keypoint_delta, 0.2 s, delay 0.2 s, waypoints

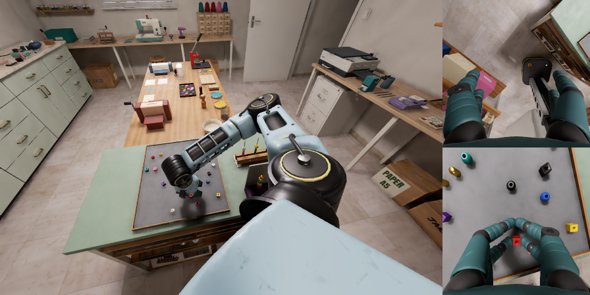R -117 579 321, 4 97 25, 99 0 -13, 0, tips 19 -8 131, 19 5 131, -19 14 131, -19 -13 131. L -469 261 -136, 0 100 0, 58 0 81, 112, tips 19 66 131, 19 -66 131, -19 -66 131, -19 66 131. Base. Head -54 46. Camera 620, 0 72 70, 100 0 0

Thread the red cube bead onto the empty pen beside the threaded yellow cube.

R560430550500500500500500500t500502499i500497498m500496499r500504499 L500501500 B500500500
